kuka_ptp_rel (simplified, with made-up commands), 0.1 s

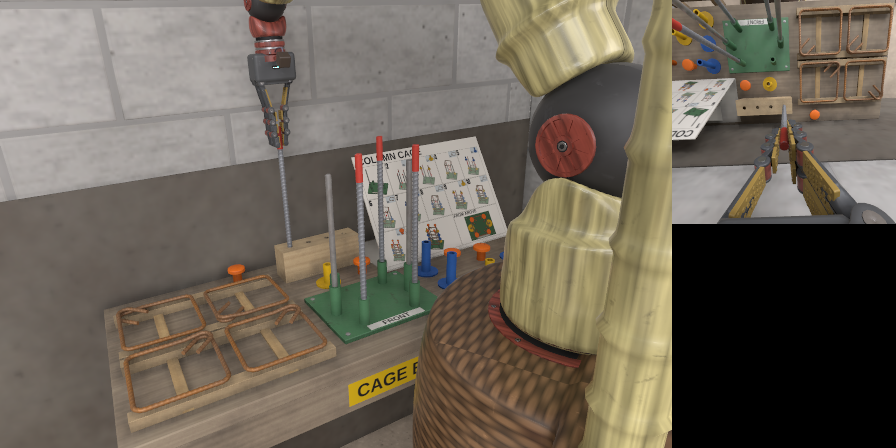R joints 21 33 17 60 0 70 4, 712 -265 346, 0 0 -100, 42 91 0, 10. Torso joints 222. Base. Camera -25 481 518, 58 -74 -35, -80 -60 -5

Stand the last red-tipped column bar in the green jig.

PTP_REL {A1 0.07, A2 -0.78, A3 -1.24, A4 -0.69, A5 0.00, A6 2.70, A7 -0.07}
GRIP(0.0)
